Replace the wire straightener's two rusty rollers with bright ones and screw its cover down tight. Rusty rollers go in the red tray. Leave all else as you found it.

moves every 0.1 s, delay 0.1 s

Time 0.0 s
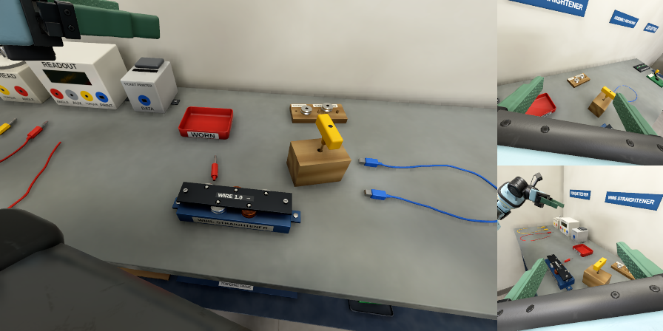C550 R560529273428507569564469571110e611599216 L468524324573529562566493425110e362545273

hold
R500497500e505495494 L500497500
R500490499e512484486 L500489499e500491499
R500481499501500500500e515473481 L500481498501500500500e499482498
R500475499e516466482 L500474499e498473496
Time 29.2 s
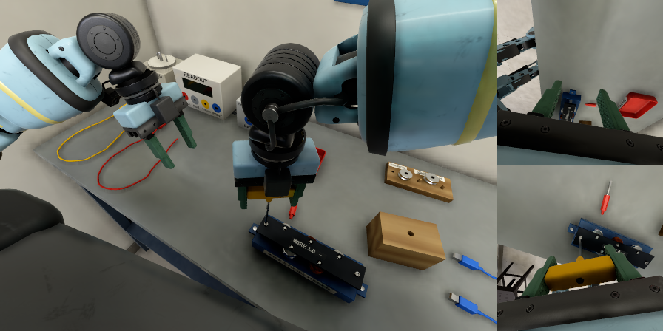C550 R510586299500600500600500494075e576508266 L467585325529594482552500585056e387563303

R500500500500560500500
R501500500500560500500
R500501500500560500500
R500500500500556500500
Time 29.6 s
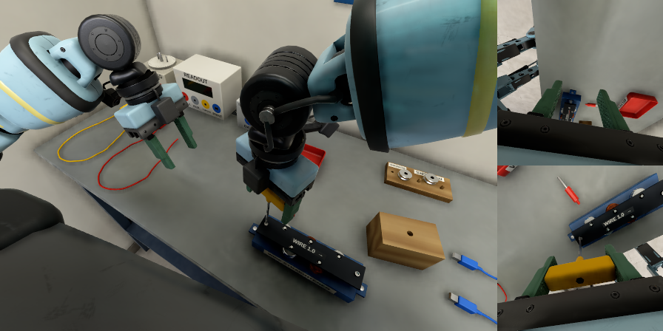C550 R510587299500600501558501418075e571500263 L467586325529594482552500585056e387563303

R500501500500535500500
R501503500500512500500
R501505500
R500505500
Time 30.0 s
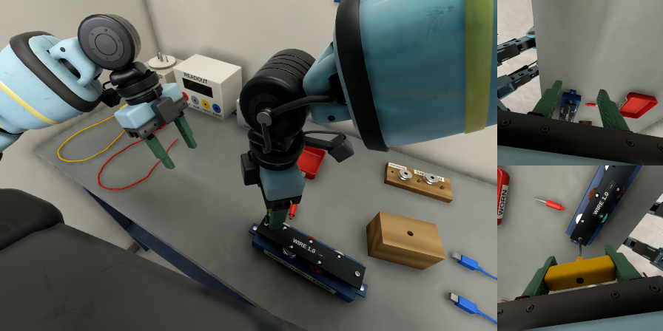C550 R510588299500600501519501402075e567496262 L467586325529594482552500585056e387563303

R500504500
hold
hold
R500502500500475500500
R500502500500450500500e511514507
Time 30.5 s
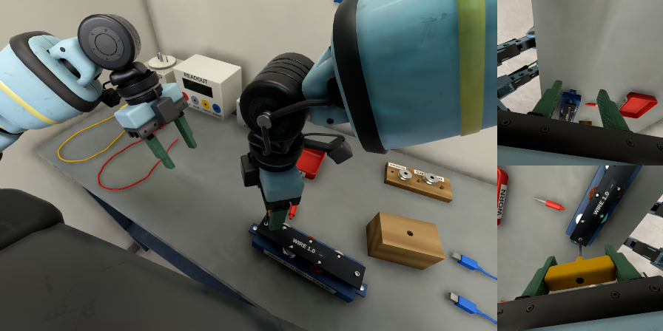C550 R510589299500600501519501402075e567497262 L467586325529594482552500585056e387563303

R500502500500441500500
R500502499500440500500
R500502499499440500500
R500502500499439501500
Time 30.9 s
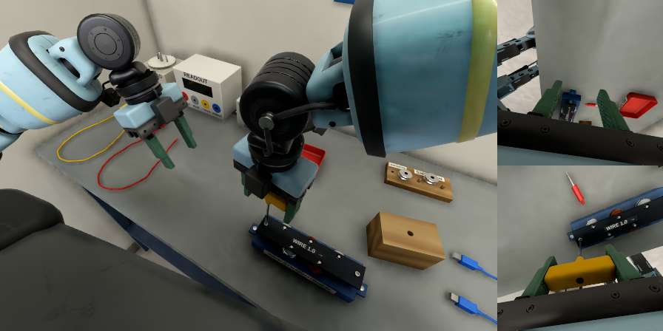C550 R510588299500600501577500436075e572503265 L467585325529594482552500585056e387563303

R500502500499439501500e512518506
R500502499499440501500
R500502499500439500500
R500502499500439500500
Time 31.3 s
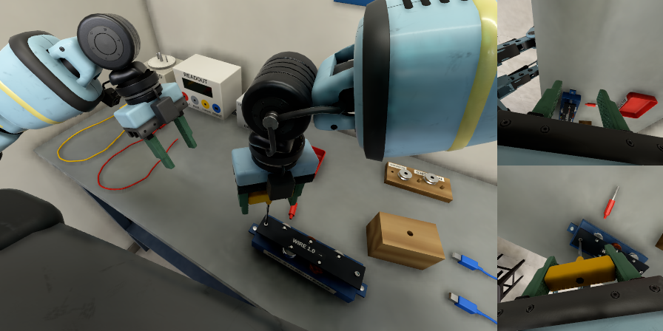C550 R510589299500600500595500530075e577510267 L467586325529594482552500585056e387563303

R500502500499440501500e505514504
R500502500499439501500
R500502500499439501500
R500502500499439500500
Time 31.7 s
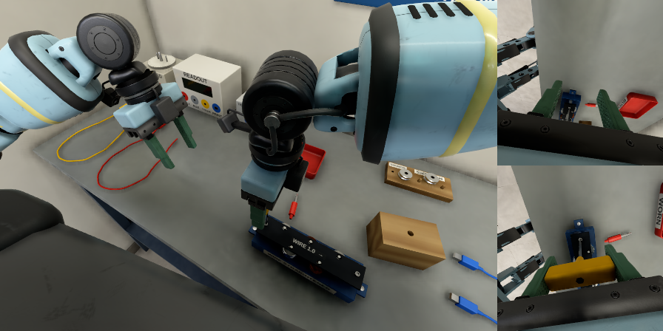C550 R510588299500600500546500589075e579516269 L467585325529594482552500585056e387563303

R500502500499440500500
R500502500499440501500e503510502
R500502500499440501500
R499502500500439500500
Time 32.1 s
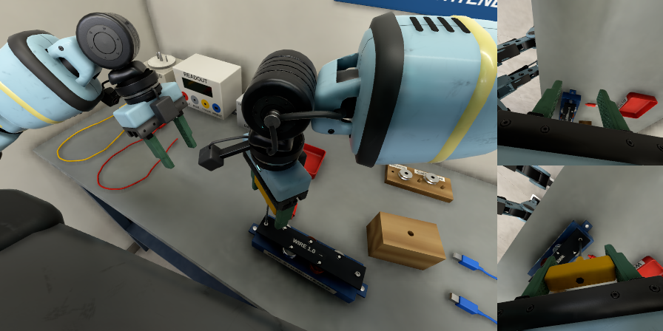C550 R511588299501600500459501591075e581521270 L467585325529594482552500585056e387563303

R499501500500439500500
R499501500499440501500
R499501500499440501500e503509501
R499501500499439501500
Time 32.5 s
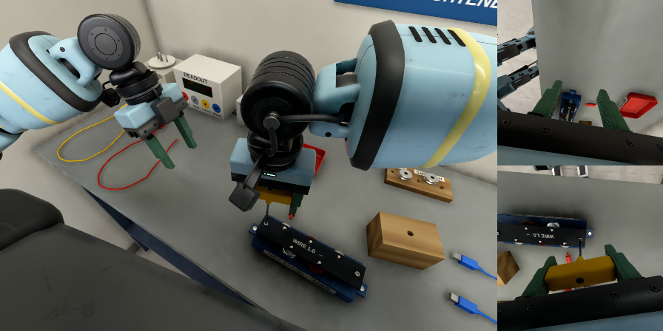C550 R511588299501600500403501525075e581527271 L467586325529594482552500585056e387563303

R499501500500439501500
R499501500500444501500
R499497500500465501500
R499493500500491500500
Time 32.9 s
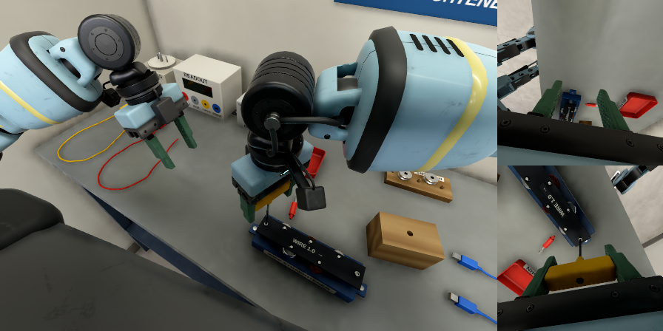C550 R511589299501600500425501433075e582530272 L467586325529594482552500585056e387563303

R499492500500523500500e498491499
R500495500500547500500e499488498
R501500500500557500500e499489498
R500500500500560500500
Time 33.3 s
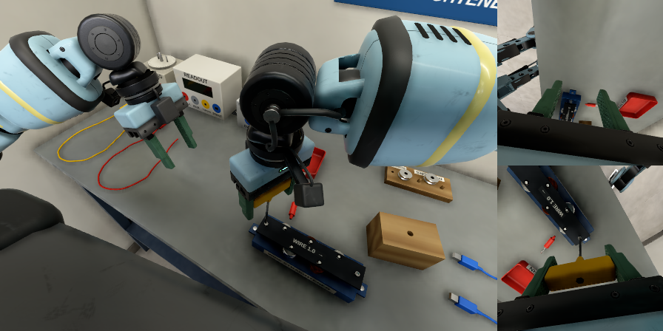C550 R510587299501600500411501453075e582527272 L467586325529594482552500585056e387563303

R500500500500560500500
R500500500500560500500
R501500500500560500500
R501500499500559500500e499488498
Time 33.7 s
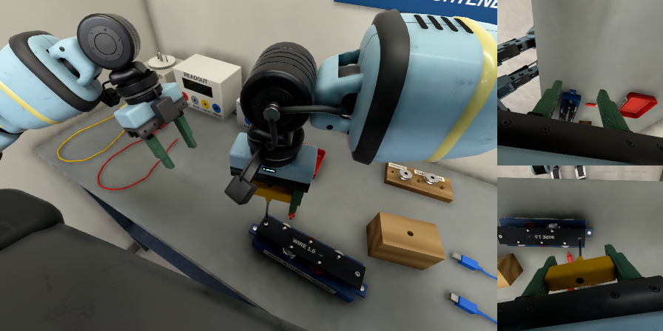C550 R510586299501600499405501530075e581524271 L467585325529594482552500585056e387563303

R500499499501559500500
R500499500501560500500
R500500500500560500500e497488497
R500500500500560500500
